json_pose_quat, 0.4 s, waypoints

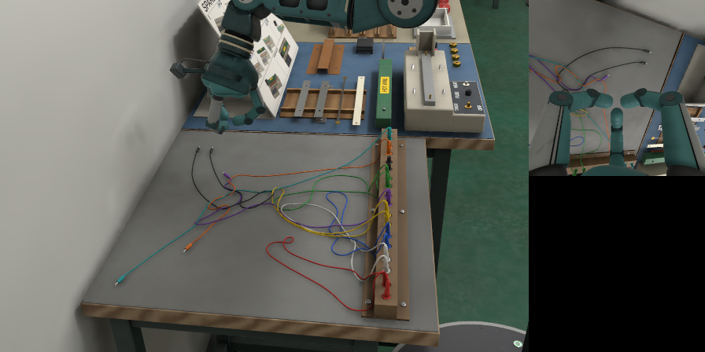R 556 -60 111, 16 -18 -97, -33 -94 12, 13, tips 0 -15 137, 13 7 136, -13 7 136. Base. Camera 289 978 677, 16 -83 -54, -99 -16 -6
{"arm": {"position": [0.556, -0.060, 0.111], "rotation": [0.077, 0.980, -0.159, 0.092], "gripper": 0.013, "thumb": [0.000, -0.015, 0.137], "index": [0.013, 0.007, 0.136], "middle": [-0.013, 0.007, 0.136]}, "base": [0.000, 0.000, 0.000]}

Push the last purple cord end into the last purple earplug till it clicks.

{"arm": {"position": [0.556, -0.060, 0.050], "rotation": [0.077, 0.980, -0.159, 0.093], "gripper": 0.014, "middle": [-0.013, 0.007, 0.137]}}
